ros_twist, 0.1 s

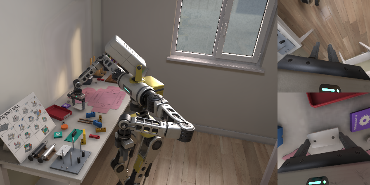R 258 -552 31, -1 0 -100, 51 -86 0, 95. L 330 370 232, 0 0 -100, 1 100 0, 28. Base. Camera 812 1211 1072, -49 -75 -44, -85 52 6

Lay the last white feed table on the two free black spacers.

right_twist: {linear: {x: 0.036, y: 0.126, z: 0.104}, angular: {x: 0.00, y: 0.00, z: -0.23}}
right_gripper: {position: 0.084}
left_twist: {linear: {x: 0.000, y: 0.000, z: 0.000}, angular: {x: 0.00, y: 0.00, z: 0.00}}
left_gripper: {position: 0.028}
cmd_vel: {linear: {x: 0.000, y: 0.000}, angular: {z: 0.00}}
